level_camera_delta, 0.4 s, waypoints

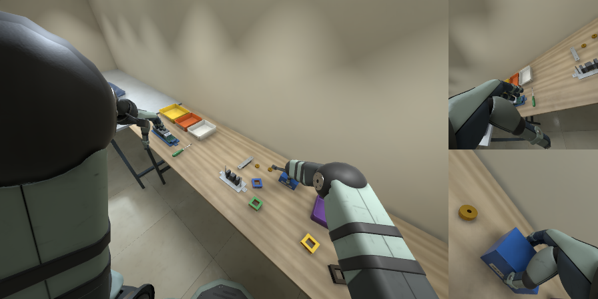R 349 652 467, 2 100 1, 68 -2 74, 53, tips 12 5 104, 20 71 105, 5 71 105, -9 36 47. L -227 306 385, 0 100 0, -21 0 -98, 81, tips 13 10 103, 18 -89 104, 3 -89 105, -11 -90 102. Base. Camera 684, 0 69 73, 100 0 0

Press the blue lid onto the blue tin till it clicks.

R500486500499500500485t503535493i499485499m500483496r500500501 L501499500500500500500 B500500500
